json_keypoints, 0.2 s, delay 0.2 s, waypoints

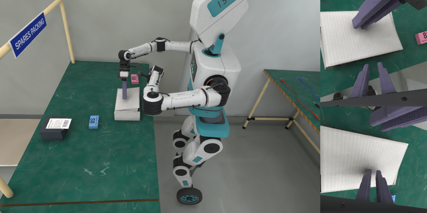R 531 -20 103, -5 41 -91, -11 91 41, 13. L 405 -40 110, 26 -32 -91, 3 -94 33, 23. Base. Camera 337 1004 927, -3 -76 -65, -99 -4 10
{"right": {"points": [536.4, -68.9, 212.4, 532.4, -34.9, 96.2, 528.8, -5.2, 109.7]}, "left": {"points": [374.7, -2.2, 219.4, 406.0, -60.6, 117.0, 404.8, -20.0, 102.5]}, "base": [0.0, 0.0, 0.000]}

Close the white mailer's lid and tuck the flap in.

{"right": {"points": [528.9, -68.9, 195.6, 525.0, -36.2, 79.0, 521.3, -6.1, 92.3]}, "left": {"points": [384.5, 38.1, 231.3, 425.8, -22.1, 133.7, 435.6, 18.3, 122.4]}, "base": [-0.5, 0.2, 0.001]}
